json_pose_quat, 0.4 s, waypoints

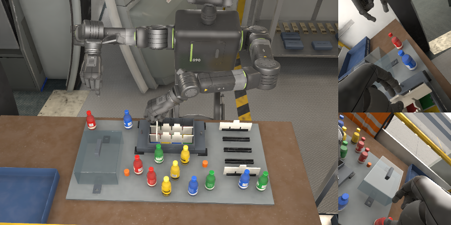R 400 -428 214, 6 0 -100, 100 0 6, 20, tips 15 23 125, 15 71 125, 6 44 75, -10 40 66, -22 39 60. L 460 -208 118, 0 -6 -100, -7 100 -6, 15, tips 15 -32 124, 23 -62 126, 6 -61 125, -10 -40 66, -22 -39 59. Base. Camera 1336 -132 1087, -69 -2 -73, -3 100 0
{"right": {"position": [0.400, -0.428, 0.214], "rotation": [0.019, 0.707, 0.707, 0.021], "gripper": 0.020, "thumb": [0.015, 0.023, 0.125], "index": [0.015, 0.071, 0.125], "middle": [0.006, 0.044, 0.075], "ring": [-0.010, 0.040, 0.066], "little": [-0.022, 0.039, 0.060]}, "left": {"position": [0.460, -0.208, 0.118], "rotation": [0.001, 0.033, -0.999, 0.030], "gripper": 0.015, "thumb": [0.015, -0.032, 0.124], "index": [0.023, -0.062, 0.126], "middle": [0.006, -0.061, 0.125], "ring": [-0.010, -0.040, 0.066], "little": [-0.022, -0.039, 0.059]}, "base": [0.000, 0.000, 0.000]}

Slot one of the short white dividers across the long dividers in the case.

{"right": {"thumb": [0.015, 0.022, 0.125], "index": [0.015, 0.072, 0.125], "little": [-0.021, 0.039, 0.060]}, "left": {"position": [0.459, -0.208, 0.118], "rotation": [0.002, 0.033, -0.999, 0.029], "gripper": 0.001, "thumb": [0.016, -0.041, 0.124], "index": [0.021, -0.056, 0.125], "middle": [0.004, -0.055, 0.125], "ring": [-0.010, -0.041, 0.066], "little": [-0.021, -0.039, 0.059]}}
